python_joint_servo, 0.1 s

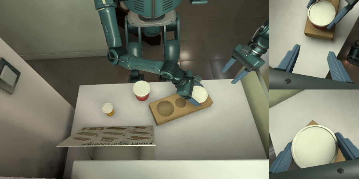R joints 45 -6 -53 80 -135 68 -14, 478 196 79, 21 67 -71, 95 -30 0, 85. L joints 76 85 -76 115 -77 62 -46, 428 314 158, 29 -43 -85, -93 -33 -15, 59. Torso joints 285. Base. Camera 835 -27 802, -48 -9 -88, -2 100 -9
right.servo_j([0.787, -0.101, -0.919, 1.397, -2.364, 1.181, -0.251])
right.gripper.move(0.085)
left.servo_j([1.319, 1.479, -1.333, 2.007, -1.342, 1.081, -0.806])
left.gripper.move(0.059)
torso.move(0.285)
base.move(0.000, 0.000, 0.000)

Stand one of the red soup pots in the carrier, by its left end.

right.servo_j([0.763, -0.108, -0.908, 1.381, -2.378, 1.171, -0.277])
right.gripper.move(0.099)
left.servo_j([1.318, 1.479, -1.334, 2.007, -1.342, 1.079, -0.807])
